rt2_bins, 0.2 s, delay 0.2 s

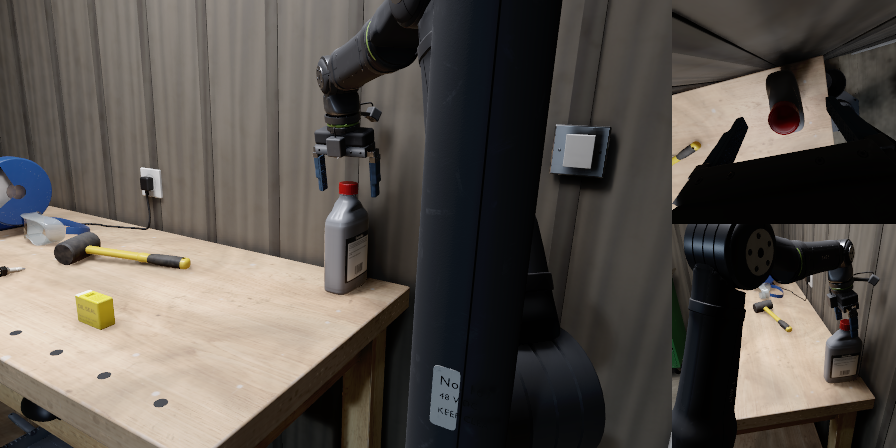R 464 418 217, 21 0 -98, 2 -100 0, 110. Camera -386 -56 394, 83 49 -25, 51 -86 2

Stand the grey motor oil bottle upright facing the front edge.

0 128 128 128 128 128 128 157
